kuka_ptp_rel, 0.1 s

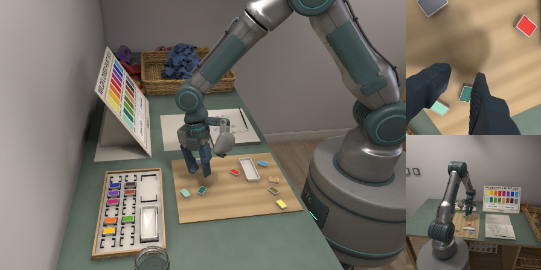R joints 13 35 108 8 48 -73, 498 -83 56, -17 14 -97, -79 57 22, 30. Torso joints 161. Base. Camera 651 634 671, -16 -82 -55, -98 17 4

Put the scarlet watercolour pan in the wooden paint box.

PTP_REL {A1 1.74, A2 -1.89, A3 3.97, A4 0.89, A5 -1.86, A6 0.67}
